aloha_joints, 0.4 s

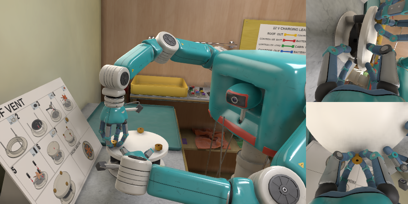R joints 108 11 -114 46 -50 70 168, 562 -12 102, 1 1 -100, 54 84 1, 17, tips 0 -15 123, 16 0 123, 0 16 123, -15 0 123. L joints 50 26 -29 63 -73 84 -36, 505 72 69, -25 -87 -43, 59 -49 65, 51, tips 0 36 123, 28 0 122, 0 -28 122, -40 0 123. Torso joints 385. Base. Camera 666 677 454, -30 -91 -29, -95 30 6
[0.866, 0.448, -0.512, 1.108, -1.278, 1.467, -0.632, 0.40, 0.000, 0.036, 0.123, 0.028, 0.000, 0.122, 0.000, -0.028, 0.122, -0.040, 0.000, 0.123, 1.877, 0.199, -1.982, 0.806, -0.867, 1.225, 2.930, 0.14, 0.000, -0.015, 0.123, 0.016, 0.000, 0.123, 0.000, 0.016, 0.123, -0.015, 0.000, 0.123, 0.385, 0.000, 0.000, 0.000]

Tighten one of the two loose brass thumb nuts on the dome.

[0.865, 0.445, -0.524, 1.100, -1.293, 1.467, -0.635, 0.26, 0.000, 0.029, 0.122, 0.026, 0.000, 0.121, 0.000, -0.026, 0.121, -0.029, 0.000, 0.121, 1.857, 0.205, -1.934, 0.800, -0.918, 1.244, 2.577, 0.21, 0.000, -0.020, 0.123, 0.021, 0.000, 0.124, 0.000, 0.021, 0.123, -0.020, 0.000, 0.123, 0.384, 0.000, 0.000, 0.000]
